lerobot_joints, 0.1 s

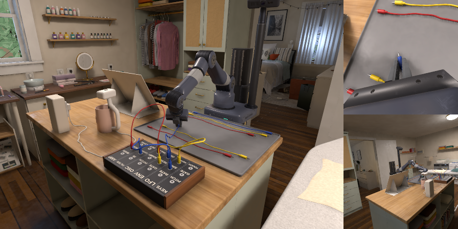R joints -7 65 47 -14 101 -23, 561 6 22, -50 -30 -81, -51 86 0, 11. Torso joints 459. Base. Camera 1377 697 470, -69 -63 -34, -67 74 -1
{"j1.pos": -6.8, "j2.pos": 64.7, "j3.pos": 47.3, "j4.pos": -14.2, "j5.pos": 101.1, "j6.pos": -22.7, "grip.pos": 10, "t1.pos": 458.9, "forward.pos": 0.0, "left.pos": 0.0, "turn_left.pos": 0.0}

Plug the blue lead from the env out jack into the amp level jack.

{"j1.pos": -6.6, "j2.pos": 63.7, "j3.pos": 47.7, "j4.pos": -13.8, "j5.pos": 100.9, "j6.pos": -23.0, "grip.pos": 0, "t1.pos": 458.8, "forward.pos": 0.0, "left.pos": 0.0, "turn_left.pos": 0.0}
